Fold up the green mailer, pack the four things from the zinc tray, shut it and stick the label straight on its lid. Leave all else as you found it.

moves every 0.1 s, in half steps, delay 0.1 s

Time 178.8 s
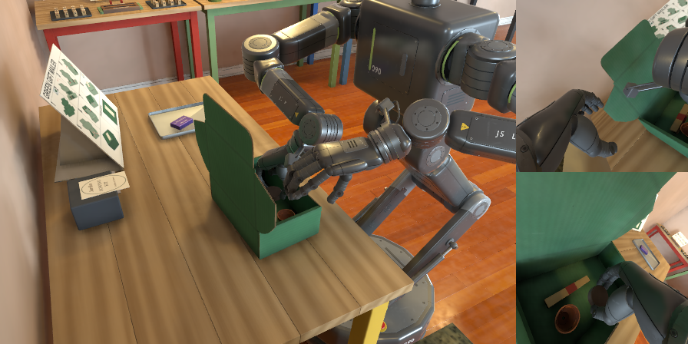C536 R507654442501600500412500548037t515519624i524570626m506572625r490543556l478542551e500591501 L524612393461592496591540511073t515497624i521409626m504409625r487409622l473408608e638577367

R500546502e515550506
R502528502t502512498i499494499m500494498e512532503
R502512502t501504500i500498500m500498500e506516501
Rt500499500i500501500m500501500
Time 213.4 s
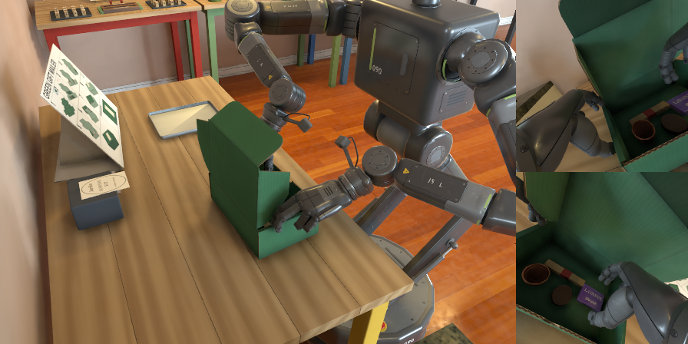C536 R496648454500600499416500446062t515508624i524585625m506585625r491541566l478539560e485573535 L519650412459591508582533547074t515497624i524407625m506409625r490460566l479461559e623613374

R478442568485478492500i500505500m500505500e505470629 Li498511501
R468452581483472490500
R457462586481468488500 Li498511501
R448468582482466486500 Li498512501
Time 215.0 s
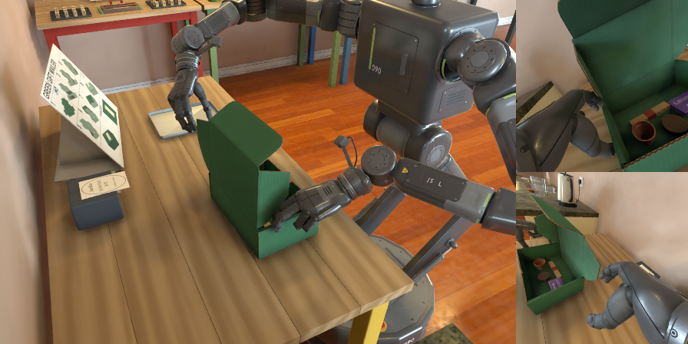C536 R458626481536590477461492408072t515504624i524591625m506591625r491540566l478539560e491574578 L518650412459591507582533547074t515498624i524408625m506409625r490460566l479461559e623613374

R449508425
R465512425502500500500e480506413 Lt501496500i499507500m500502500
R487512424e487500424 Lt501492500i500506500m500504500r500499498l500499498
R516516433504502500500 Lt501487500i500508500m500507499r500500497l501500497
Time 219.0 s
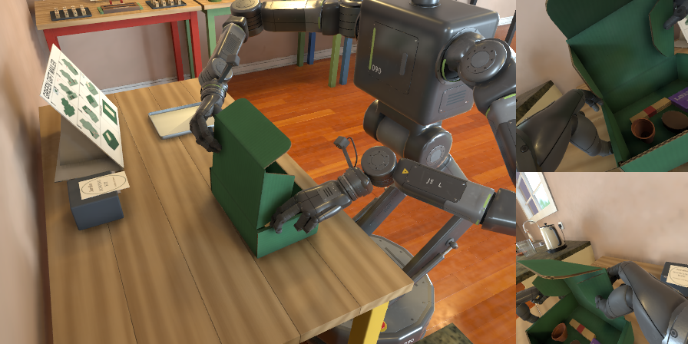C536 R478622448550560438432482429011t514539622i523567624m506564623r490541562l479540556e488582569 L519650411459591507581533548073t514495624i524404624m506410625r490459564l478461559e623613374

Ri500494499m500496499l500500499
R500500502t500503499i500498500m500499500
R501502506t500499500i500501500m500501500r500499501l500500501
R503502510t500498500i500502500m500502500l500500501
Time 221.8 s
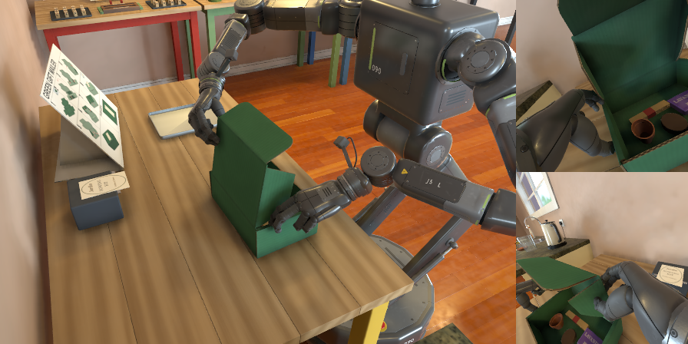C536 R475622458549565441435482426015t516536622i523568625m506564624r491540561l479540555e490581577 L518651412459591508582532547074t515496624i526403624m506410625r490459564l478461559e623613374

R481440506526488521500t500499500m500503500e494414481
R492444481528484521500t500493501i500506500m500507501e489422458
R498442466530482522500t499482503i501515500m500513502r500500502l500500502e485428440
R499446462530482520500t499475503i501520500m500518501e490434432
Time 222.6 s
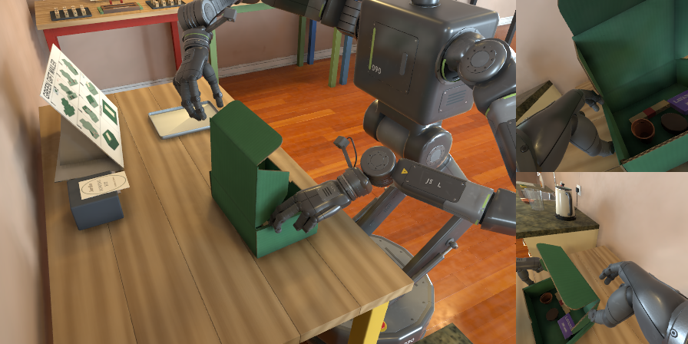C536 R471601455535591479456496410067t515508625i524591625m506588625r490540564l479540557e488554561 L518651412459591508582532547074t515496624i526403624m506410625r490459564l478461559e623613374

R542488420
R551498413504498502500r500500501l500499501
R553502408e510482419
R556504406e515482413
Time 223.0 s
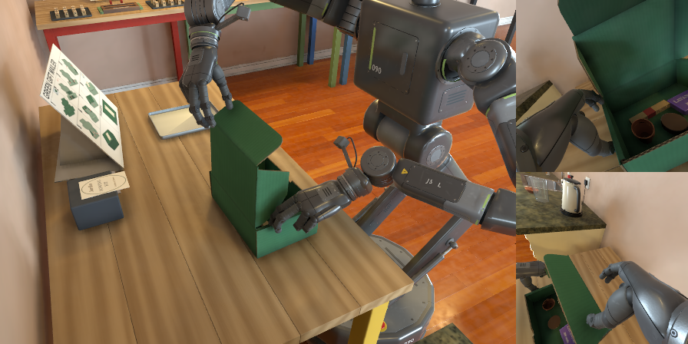C536 R479598440531594487460500408072t515503624i524591625m506590625r490540566l478540559e489548545 L518651412459591508582532547074t515496624i526403624m506410625r490459564l478461559e623613374

R556504406e518486414
R550504417e519492424
R530502451498500500500e513494455
R508500485
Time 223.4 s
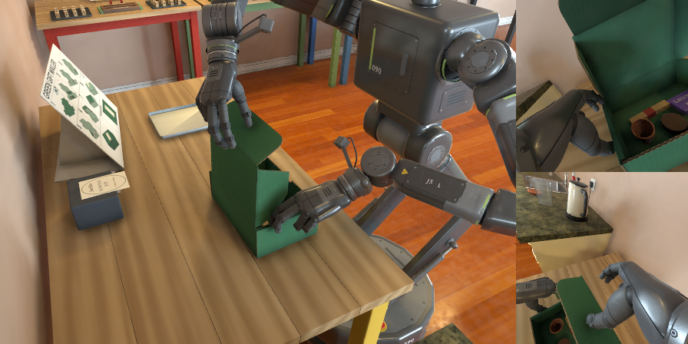C536 R490599421531594487460501408072t515503624i524591625m506590625r490540566l478539559e492545528 L518651412459591508582532547074t515496624i526403624m506410625r490459564l478461559e623613374

hold
R496498503
hold
hold
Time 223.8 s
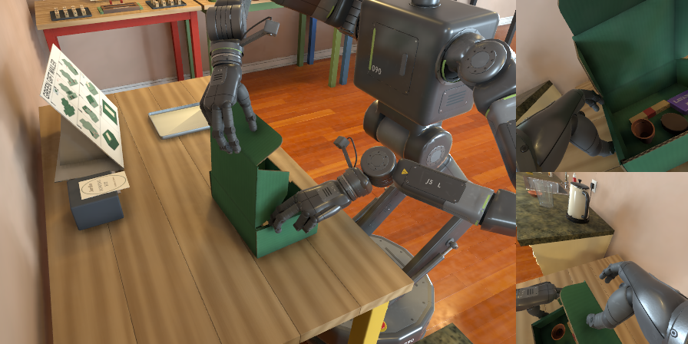C536 R492599419531594486460500408072t515503624i524591625m506590625r490540566l478539559e493545526 L518651412459591508582532547074t515496624i526403624m506410625r490459564l478461559e623613374

hold
hold
hold
R495516505500502500500t500498500i500501500m500502500
R497534510500504500500i500502500
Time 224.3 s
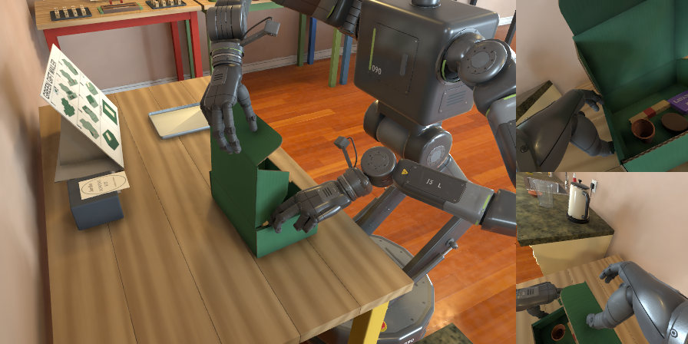C536 R492599419531594486460500408072t515503624i524591625m506590625r490540566l478539559e493545526 L518651412459591508582532547074t515496624i526403624m506410625r490459564l478461559e623613374

R510540515t500497500i500503500m500503500
R524534521500502500500t499497500i500502500
R535530524t498495500i500503500m500503500
R541528527
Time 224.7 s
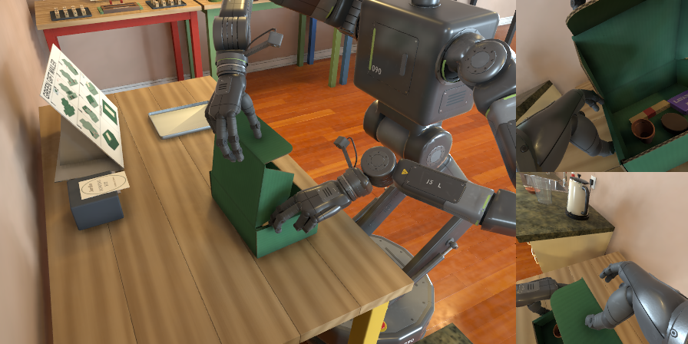C536 R494605421531594486459500409078t517501624i524594625m506593625r490540566l478539559e492545528 L518651412459591508582532547074t515496624i526403624m506410625r490459564l478461559e623613374

R545530528t497496500e513466512
R543530525m500501500
R541534525
R540536523502500498500
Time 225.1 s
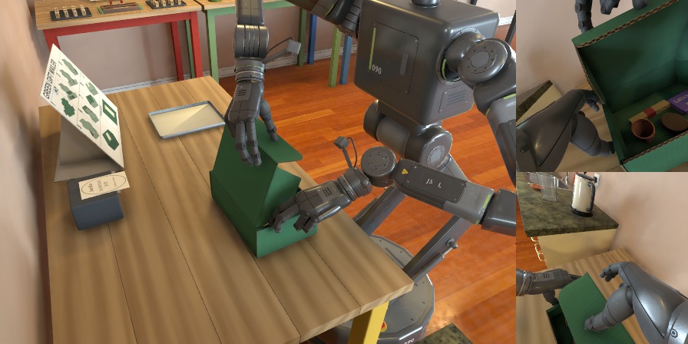C536 R503611427531594486458500409085t515495624i524596625m506595625r490540566l478539559e495539529 L518651412459591508582532547074t515496624i526403624m506410625r490459564l478461559e623613374

R538536523506500497500t499501500
R536536520511500495500t500503501i500497501m500498500
R534536520513500493500t501508501i500494501m500496500r500501498l501500498e497510490
R532534518513500493500r500500497e488522497
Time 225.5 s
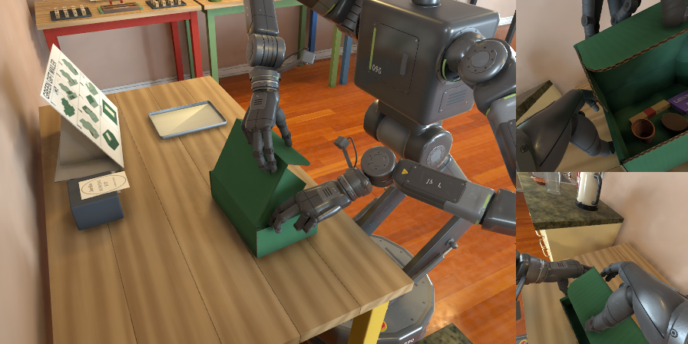C536 R511618431533594489458504409086t514495624i524598625m506595625r490540566l478539559e497535527 L518651412459591508582532547075t515496624i526403624m506410625r490459564l478461559e623613374

R519524512l501501497e490520499
Rt500504500i499495500m500498500r500500497
R498502502t500503500i499498500m500499500r500500497l500500498
Rt500501500i499500500m500501500l500500498
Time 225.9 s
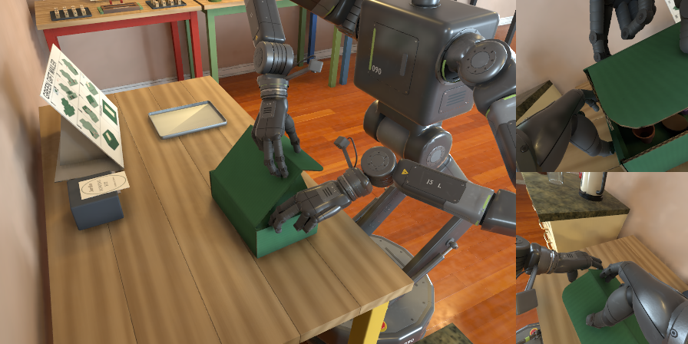C536 R516623434535593494458510410075t515502625i524593626m506592625r490540563l479540557e496538527 L519651412459591508582532547075t515496624i526402624m506410625r490459564l478461559e623613374

Rt500499500i500501500m500502500r500501498l500501498
R500502500496500502500t500503500i500495500m500496500
R506504503489500507500t500508500i500492500m500493500r500501498l500501499e513480493
R514506504483500508500t500510500i500492500r500501498l500500499
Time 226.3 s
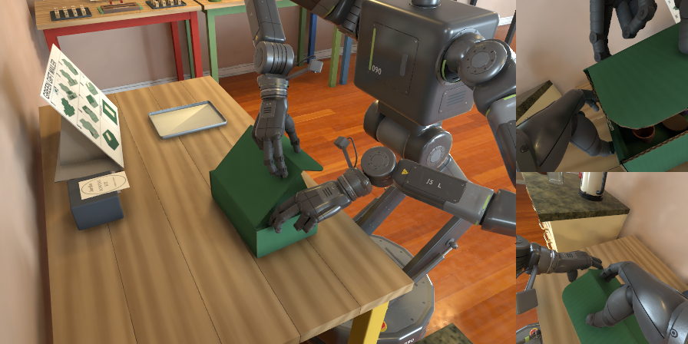C536 R516623434535594493458509410075t516503625i523593625m506593625r490541560l479541554e496537527 L518651412459591508582532547075t515496624i526403624m506410625r490459564l478461559e623613374

R517508506479498508500t499504500i500495500m500497500
R511512507475498509500t499503499i500495500m500497499
R503514508468500514500t500502499i500495500m500496499
R495514509462500518500t500501499i500497500m500498500r500500501l501500501
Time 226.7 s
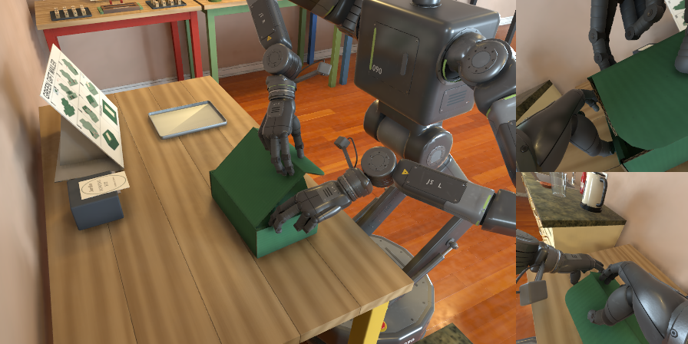C536 R519624434529594481459494409062t516509625i523586625m506586625r490542558l478541553e493541530 L519651412459591508582532547075t515496624i526402624m506410625r490459564l478461559e623613374

R491514507462500518500t499499500i501500500m500500501r500500503l500500502
R487518507464500516500t499497500i500503500m500503501r500499504l501499506
R485520504468502514500
R480524500479502510500t498497500i500502500l500499504
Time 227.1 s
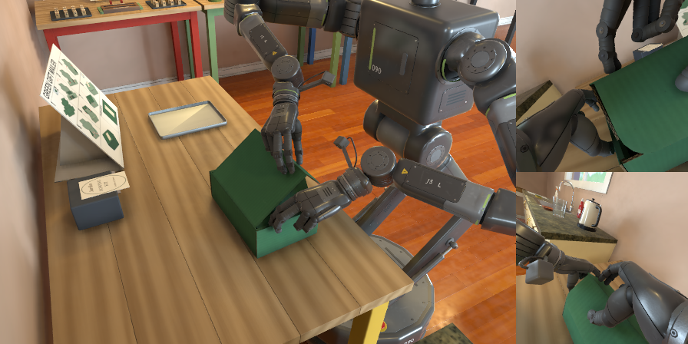C536 R518627435518589458461467414061t517509624i524585625m506585625r490541561l478540556e485568543 L519651412460591508582532547075t515496624i526402624m506410625r490459564l478461559e623613374

R475528493t497498500r500500502
R479532493t495499500
R486534496498500502500r500500502
R496532502496500503500t494501500r500500502 Lt500501500m500499500r500500502l501500501
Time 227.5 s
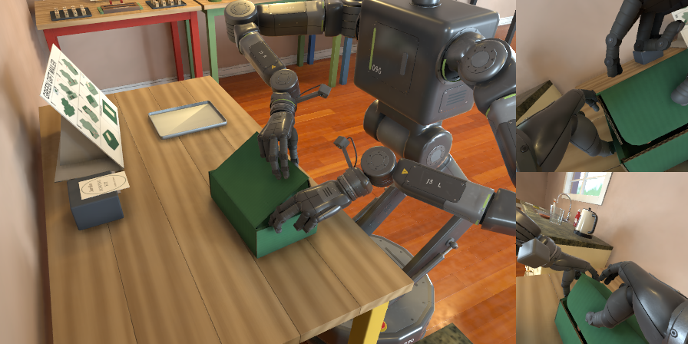C536 R516631434515585450462458418066t518505625i524586625m506587625r490541564l478539560e484580547 L519651412460591508582532547075t515496624i526402624m506410625r490459564l478461559e623613374

R499532506t494503500e503534508 Li497509502
R503530506504502498500 Li497511502
R505528505513500493500t495504500 Li497513502
R504518500513500495500t496503499 Li496514502
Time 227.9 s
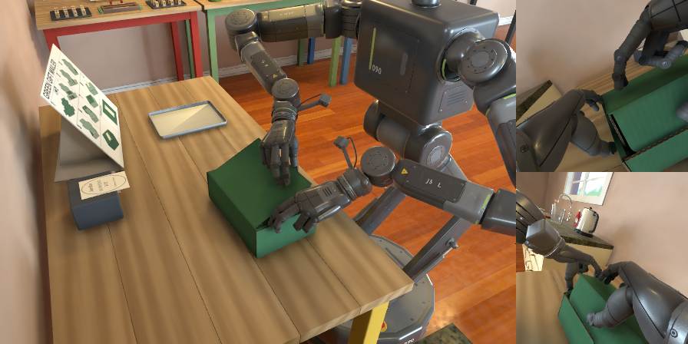C536 R517637436515585449462457418066t515505625i524586625m506587625r490541566l478539560e485586548 L518651412460591508582532547076t515497624i526402624m506410625r490459566l479461560e623613374

R500508500t499501500i500499500m500499500 Li496515502
Rt502504500i500497500m500496500l501500499 Li496516501
Rt503506500i500496500m500495499r500500497l501500497 Li496517501
Rm500494500 Li496518501
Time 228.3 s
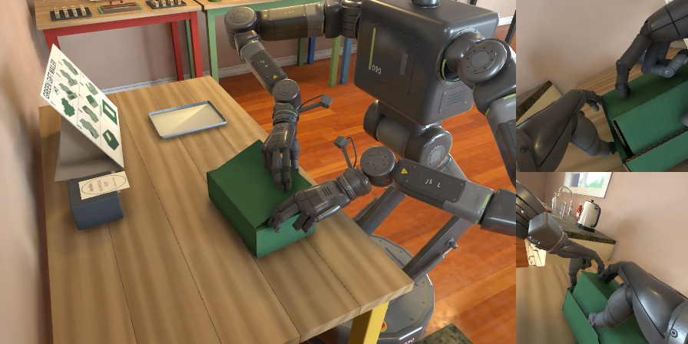C536 R518639436516587453461462416065t513507624i524586625m506588625r490541566l478539560e485584546 L518650412459591508582533547076t515497624i525403625m506409625r490459566l479461560e623613374

R504504502508500497500t501503500m500495500 Li496519501
R513508510519500490500t499501500i500499500m500497500r500500497l500500498 Li496520501
R522510515528500487500t500499500 Li496521501
R524514519532500486500t500497500i500503500m500498500r500500502l500500502 Li496521500
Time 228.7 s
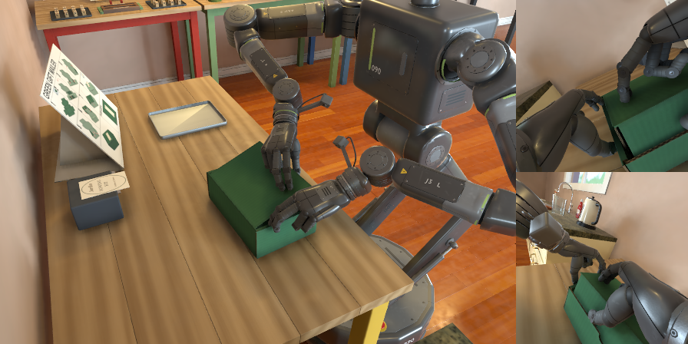C536 R519640437518589458460467414060t515511624i524583625m506588625r490541562l479539557e484581544 L518650412459591508582533547075t515497624i524404625m506409625r490459566l479461560e623613374

R522514519530500487500t500497500r500500502l500499503 Li496522500
R518516516526500489500e507442463 Li496523500
R513516512519500492500r500500502l500500502e508460467 L506510497i496523500
R507516507513500493500t500499500 L509488493i496523500
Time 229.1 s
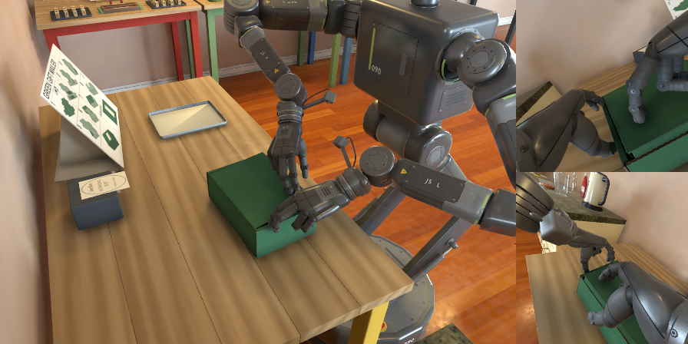C536 R524643441526593476458488410064t515508624i524586625m506588625r490541563l479538558e485569537 L518650412459591508582533547074t515497624i524406625m506409625r490459566l479461560e623613374

R504506502 L514464484i497522499
R502488502m500498500r500500501 L517440472501502492500i499514499
R502462504t500505500i500495500m500495500 L512432465497508496500t500495500i502499500m500505500
R499442508500502502500t500511500i500489500m500490500 L500450470495520493500t500490500i503493501m500510500
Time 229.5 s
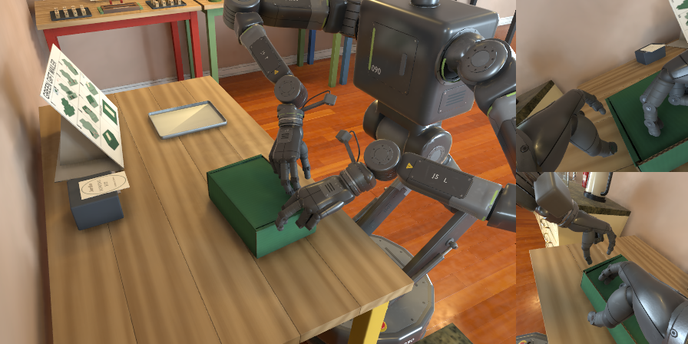C536 R525644442529594481458495409064t515507624i524586625m506586625r491540565l479539560e486566535 L520644408463592509583529547063t515497624i521428624m506409625r490459566l479461560e625607371

R482444516499508508500t500512500i500488500m500488500 L484472480493530491500t500491500i502496500m500504500r500500499l500500499
R449462524496518516500t500511500i500488500m500488500 L472480483491534491500t500499500i502494500m500501500r500501500l500499500
R420482531493524521500t500510500i500489500m500488500e496498550 L468486484491536491500t500498500m500503500l500499500e479472489
R407494533493528523500t500509500i500495500m500495500e496510550 L467488486491538491500t500489499i500502500m500507499r500500499l500500499e477472489
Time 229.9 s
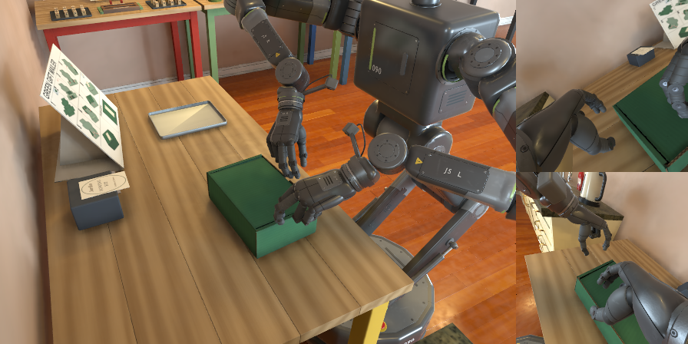C536 R520635444523595479453491412040t515519624i524574625m506574625r491540566l479539560e486558540 L518637403469595510591527530054t515489625i523423625m506415625r490459566l479461559e625598368

R405498533493530525500t500503500i500495500m500495500e497514542 L470488484491538493500t500499500i500499500m500501500r499500500l500501500
R406498531493530525500t500503500 L472488484489536493500t500497500i500501500m500502500
R404496531493530525500t500504499i499496499m500496499 L470486484489536491500t500504500i500497500m500499500r500500501l500500501
R405500533493530525500t500501500i500499500m500499500 L469488486489538491500m500501500
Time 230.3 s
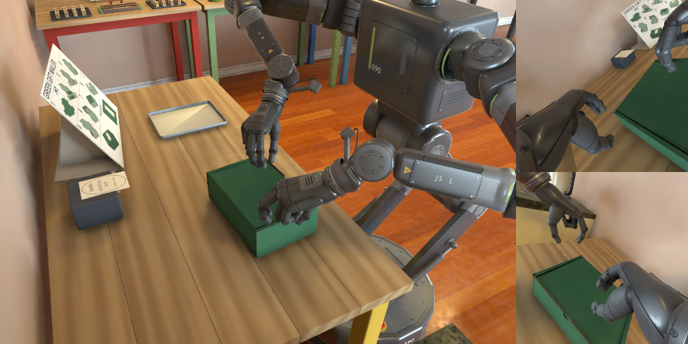C536 R500634450501596471439478424026t515526624i524566625m506566625r491540566l479539560e486560549 L512635399477597511597522504050t515485624i524421625m506419625r490460566l479461559e620593367

R405498533493530525500t500501500e499522526 L469488486491538491500
R405498533493532525500e500520516 L469488486491538491500
R406498531493530525500e498518514 L471488486489536491500
R406498531495530528500 L469484486489538493500
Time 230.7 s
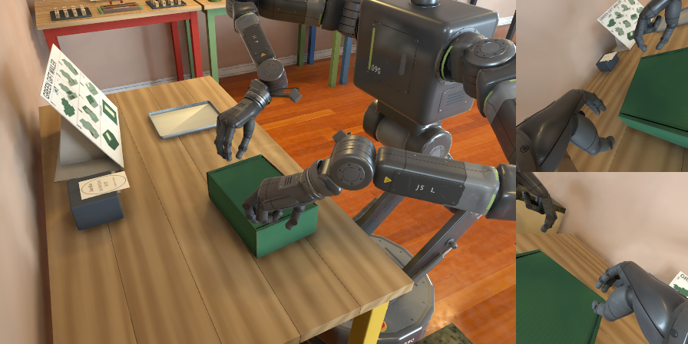C536 R480634456479593469429464439023t515528624i524566625m506565625r491540566l479539560e485565555 L506633396487599509596515478052t515487624i524420625m506420625r490460566l479461560e611592367

R406502531495530526500 L473492487489538491500
R404494529493532527500 L469482486491538493500
R408500529493530525500e499526494 L471488486489536491500
R408500529493530525500e498520484 L471488486489536493500
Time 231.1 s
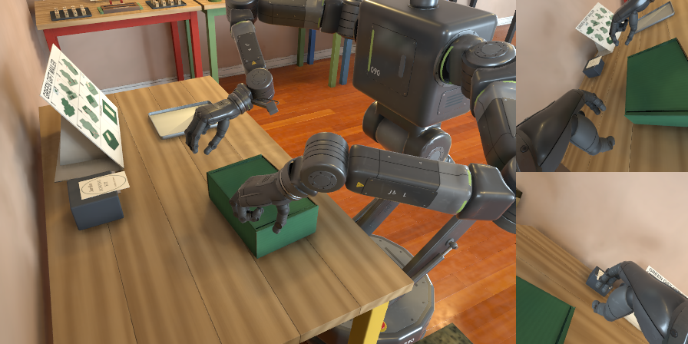C536 R459633462456585472426448457023t515528624i524566625m506565625r491540566l479539560e485570557 L500631392495600505588507452052t515487624i524420625m506420625r490460566l479461560e599592368

R406498529493530525500 L469486486489538493500
R408502529493530525500 L471492486491536491500
R406498527493530525500e499530476 L469486486489536491500
R406498527493530525500e498530464 L471488486489536491500
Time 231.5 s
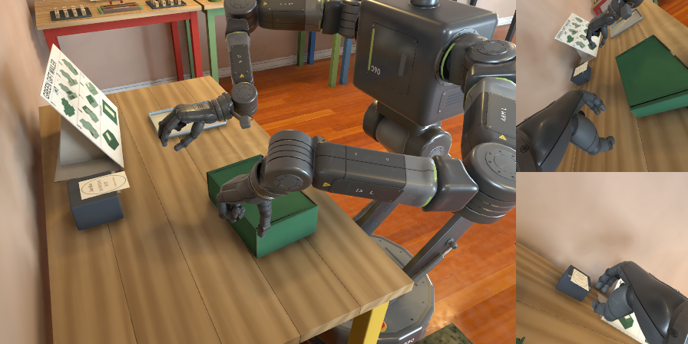C536 R439633468437575480429434475023t515528624i524566625m506565625r491540566l479539560e484575554 L494629389501600498573498431052t515487624i524420625m506420625r490460566l479461560e585590372

R404498527493530527500e499532458 L471486486489538493500
R406502529495530526500e501538456 L473490487489538491500
R423498523495524522500e503534460 L477488489491530493500
R460496513497514512500 L488492497495516495500
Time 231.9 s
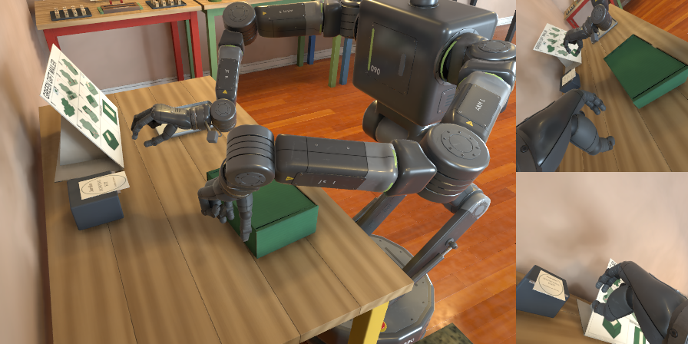C536 R419633474422562492439421492023t515528624i524566625m506565625r491540566l479539560e484582546 L488627386506599490552489415052t515487624i524420625m506420625r490460566l479461560e570585380

R489498505
hold
hold
hold
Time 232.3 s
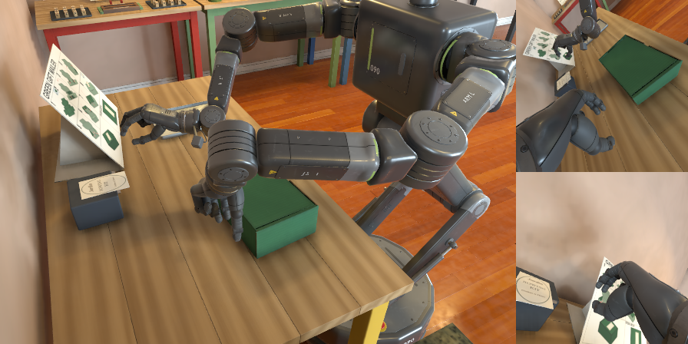C536 R413633476418558496443418497023t515528624i524566625m506565625r491540566l479539560e485584544 L486626385507599488546486412052t515487624i524420625m506420625r490460566l479461560e566583383

hold
R502498502 L504498502
R504498502
hold
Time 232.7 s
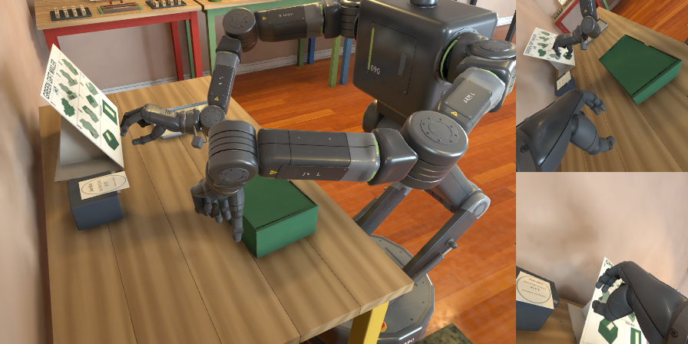C536 R413633475418558496442418497023t515528624i524566625m506565625r491540566l479539560e485584544 L486626385507599488546486412052t515487624i524420625m506420625r490460566l479461560e566583383

hold
R502498502
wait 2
B498494507
B494482521
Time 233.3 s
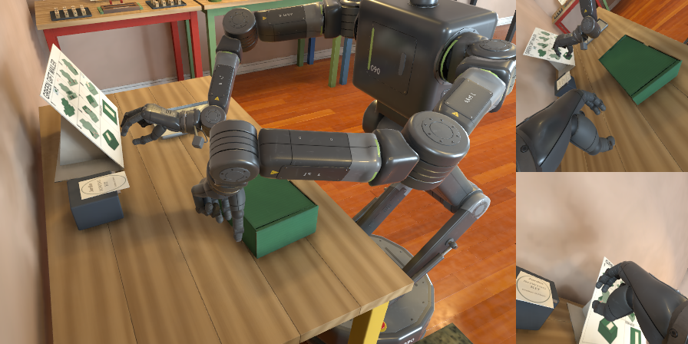C536 R414633476418558496442418497023t515528624i524566625m506565625r491540566l479539560e485584544 L487626385507599488546486412052t515487624i524420625m506420625r490460566l479461560e566583382

L503496504 B489468537
B485456551
B483446561
B482441567
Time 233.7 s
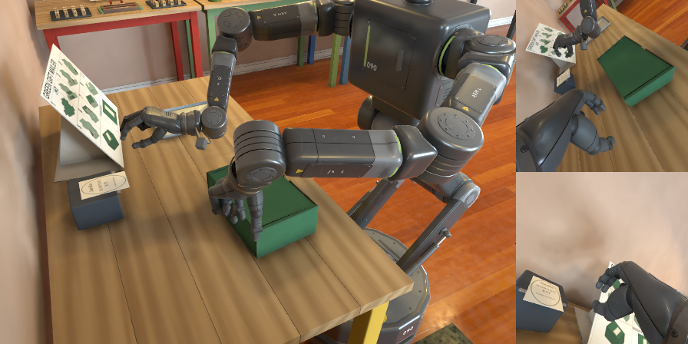C536 R415633470419558488443418491023t515528624i524566625m506565625r491540566l479539560e479584546 L496626386508599489554486417052t515487624i524420625m506420625r490460566l479461560e576583392

B482439570
B482442567
B484447561
B487457549
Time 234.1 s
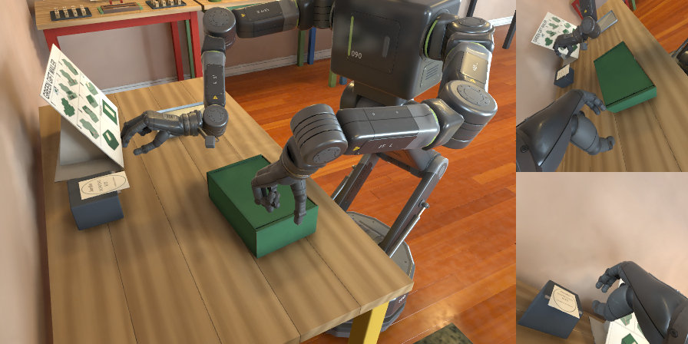C536 R419633461423558472446418480023t515528624i524566625m506565625r491540566l479539560e467584546 L515626395510599490569486429052t515487624i524420625m506420625r490460566l479461560e591583415

B490469536
B494483521
hold
hold
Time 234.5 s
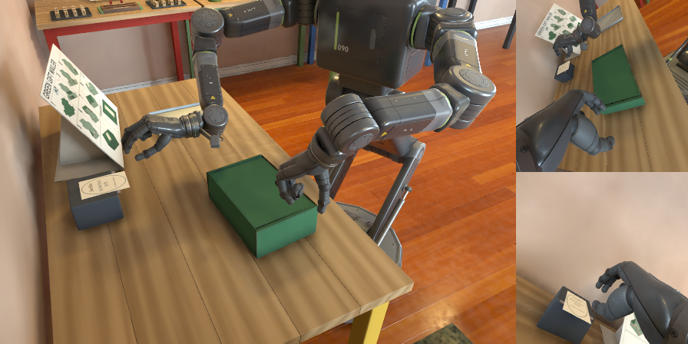C536 R421633456427558464448418475023t515528624i524566625m506565625r491540566l479539560e460584546 L523626401511599491576485437052t515487624i524420625m506420625r490460566l479461560e598583429

hold
hold
hold
hold
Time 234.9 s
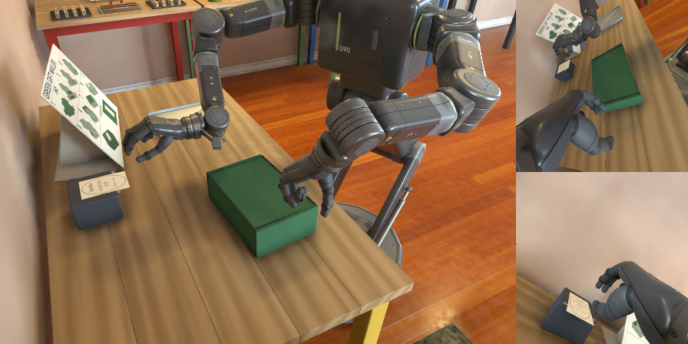C536 R422633455427558464448418474023t515528624i524566625m506565625r491540566l479539560e460584546 L524626400511599492576486437052t515487624i524420625m506420625r490460566l479461560e598583429

hold
hold
hold
R500530502
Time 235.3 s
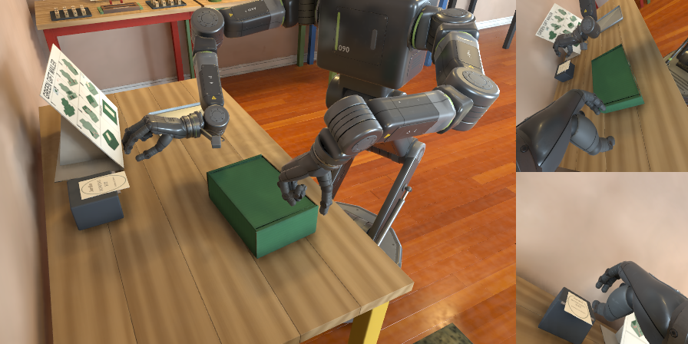C536 R421633455427558464448418475023t515528624i524566625m506565625r491540566l479539560e460584546 L524626400511599491576486437052t515487624i524420625m506420625r490460566l479461560e598583429

R496562502
R492578501e519552478
R488568497e521544476
R477546491e521534478
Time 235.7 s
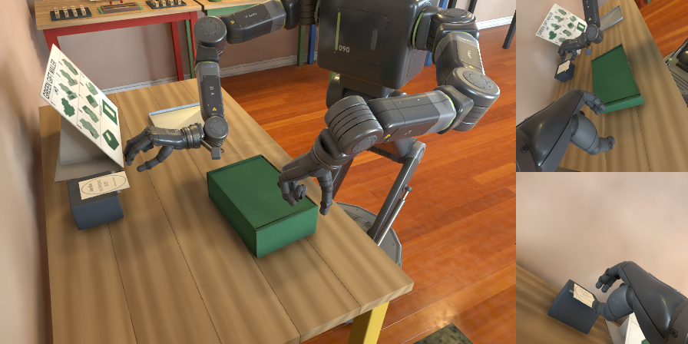C536 R420643455427558464448418474023t515528624i524566625m506565625r491540566l479539560e462591544 L524626400511599491576486437052t515487624i524420625m506420625r490460566l479461560e598583429

R468524484t500503500i500497500m500497500e519526480
R463506486t500505500i500495500m500495500e514516484
R471502486500498500500i500495500m500495500e512512485
R483498494t500504500i500494500m500495500e507506491
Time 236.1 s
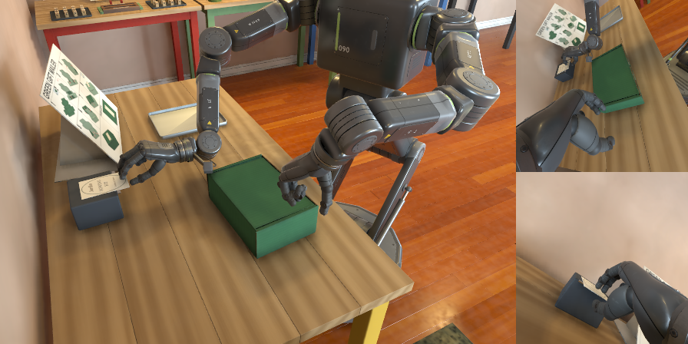C536 R414650452427558464448418475018t515530624i524563626m506563625r491540566l479539560e466596540 L524626400511599491576486437052t515487624i524420625m506420625r490460566l479461560e598583429

Rt500504500i500495500m500495500
Rt500504500i500494500m500495500
Rt500504500i500494500m500495500
Rt500504500i500494500m500500499
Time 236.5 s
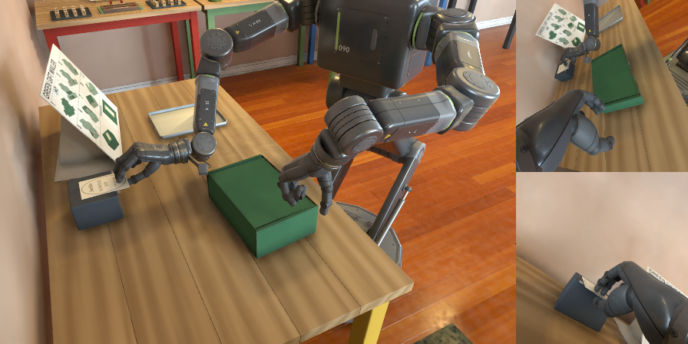C536 R412650451427558464449418474007t515535624i524557626m506557626r491540566l479539560e466597539 L524626400511599491576486437052t515487624i524420625m506420625r490460566l479461560e598583429

Rt500505500i499499499
Rt500506500i499500499m500501499
Rt500504498i499494498m500497499
Rt501507497i499491498m500495499r499500498l500500498
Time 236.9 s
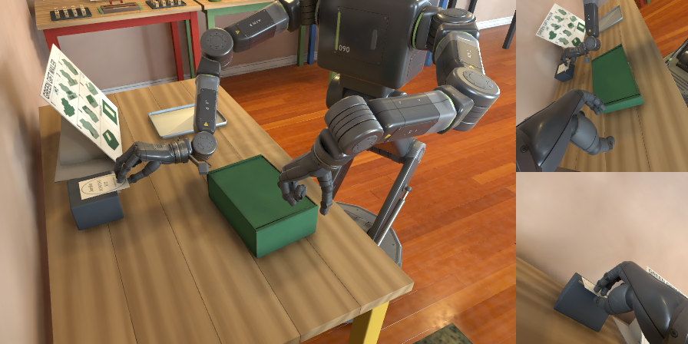C536 R412650451427558463449418474005t515537625i524557626m506557625r491540566l479539560e466597539 L524626400511599491576486437052t515487624i524420625m506420625r490460566l479461560e598583429

R498494500t501508496i498489497m499494498r500500497l501500497
R494486497500500500500i498492497
R489472495i498493498r500500497l501501497
R481460492m500498500r500500497
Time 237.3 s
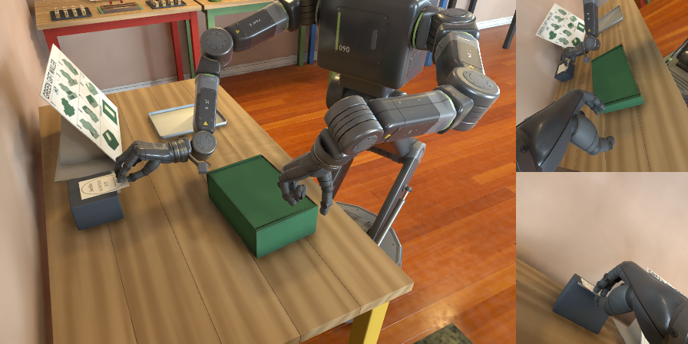C536 R412649451427557463449418474000t515539623i524553626m506554624r490540563l479539557e466596539 L524626400511599491576486437052t515487624i524420625m506420625r490460566l479461560e598583429

R477454491t501505499l500500498
R475448489r500500497l500500498
R471440488m500498499l500500498e495468495 L497498508
R467438486r500501497l500501498e497468492 L470504529
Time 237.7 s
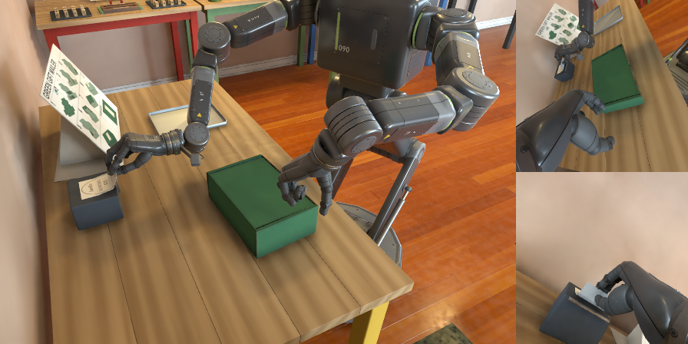C536 R408641449427558464449418474000t515540623i524551626m506553625r490540560l479540555e465592540 L524626400511599491576486437052t515487624i524420625m506420625r490460566l479461560e598583429

R471438486l500501498e499468492 L441514553500498500500
R487448488 L423518569
R507454493498500502500r499501499 L421518571500496500500
R545472497498498504500i499497498m500497498r499501499l500501499 L421518571
